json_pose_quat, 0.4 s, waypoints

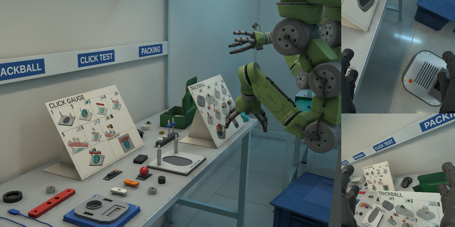R 596 -264 440, 68 72 -14, 59 -65 -48, 126, tips 18 -74 147, 18 74 147, -18 74 147, -18 -74 147. L 301 81 159, 29 -45 -84, -87 -50 -3, 126, tips 18 74 147, 18 -74 147, -18 -74 147, -18 74 147. Base. Camera -409 1310 562, 65 -72 -25, -74 -67 1
{"right": {"position": [0.596, -0.264, 0.440], "rotation": [0.401, -0.746, -0.116, -0.519], "gripper": 0.126, "thumb": [0.018, -0.074, 0.147], "index": [0.018, 0.074, 0.147], "middle": [-0.018, 0.074, 0.147], "ring": [-0.018, -0.074, 0.147]}, "left": {"position": [0.301, 0.081, 0.159], "rotation": [0.129, 0.830, -0.483, 0.248], "gripper": 0.126, "thumb": [0.018, 0.074, 0.147], "index": [0.018, -0.074, 0.147], "middle": [-0.018, -0.074, 0.147], "ring": [-0.018, 0.074, 0.147]}, "base": [0.000, 0.000, 0.000]}

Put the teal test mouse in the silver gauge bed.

{"right": {"position": [0.580, -0.322, 0.403], "rotation": [0.227, -0.854, -0.168, -0.438]}}
